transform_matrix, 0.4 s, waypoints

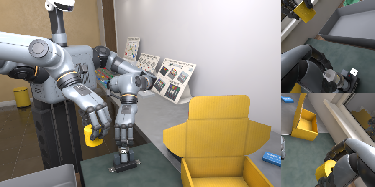R 532 -237 235, -1 0 -100, 100 6 -1, 37, tips 17 20 124, 26 71 124, 6 77 124, -14 68 121. L 499 -88 113, 0 0 -100, -49 87 0, 25, tips 17 -25 124, 25 -67 125, 6 -65 124, -14 -60 121. Base. Camera 938 -558 496, -57 76 -30, 81 59 -4
right matrix: -0.061 0.998 -0.005 0.532 0.998 0.061 -0.004 -0.237 -0.003 -0.005 -1.000 0.235; gripper: 0.037; thumb: 0.017 0.020 0.124; index: 0.026 0.071 0.124; middle: 0.006 0.077 0.124; ring: -0.014 0.068 0.121
left matrix: -0.869 -0.495 -0.004 0.499 -0.495 0.869 0.003 -0.088 0.002 0.004 -1.000 0.113; gripper: 0.025; thumb: 0.017 -0.025 0.124; index: 0.025 -0.067 0.125; middle: 0.006 -0.065 0.124; ring: -0.014 -0.060 0.121
base: 0.000 0.000 0.000

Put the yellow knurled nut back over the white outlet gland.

right matrix: -0.061 0.998 -0.005 0.533 0.998 0.061 -0.004 -0.237 -0.003 -0.006 -1.000 0.235; gripper: 0.022; thumb: 0.018 0.046 0.117; index: 0.027 0.061 0.122; middle: 0.005 0.063 0.120; ring: -0.015 0.066 0.120
left matrix: -0.872 -0.490 -0.005 0.499 -0.490 0.872 0.003 -0.088 0.003 0.005 -1.000 0.122; gripper: 0.031; thumb: 0.016 -0.021 0.124; index: 0.025 -0.071 0.124; middle: 0.006 -0.069 0.124; ring: -0.014 -0.063 0.121
